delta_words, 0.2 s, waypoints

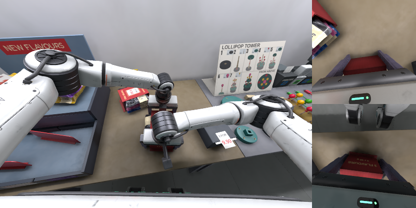R 21 502 172, 0 99 13, -100 0 3, 128. L 32 503 337, 1 100 8, 100 0 -4, 109. Base. Camera 1281, 0 76 65, 100 0 0

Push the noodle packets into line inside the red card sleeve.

R right 1 up 1 near 7 tipaway 0 L near 1 close 4
